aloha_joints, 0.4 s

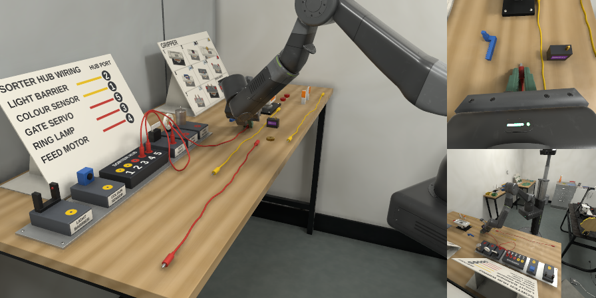R joints -22 68 67 -63 49 -62, 765 94 16, 45 -54 -71, -77 -64 0, 11. Torso joints 460. Base. Camera -293 855 465, 78 -49 -39, -53 -85 0
[-0.388, 1.191, 1.176, -1.104, 0.854, -1.080, 0.10, 0.460, 0.000, 0.000, 0.000]

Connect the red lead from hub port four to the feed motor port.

[-0.392, 1.166, 1.181, -1.088, 0.860, -1.095, 0.00, 0.460, 0.000, 0.000, 0.000]
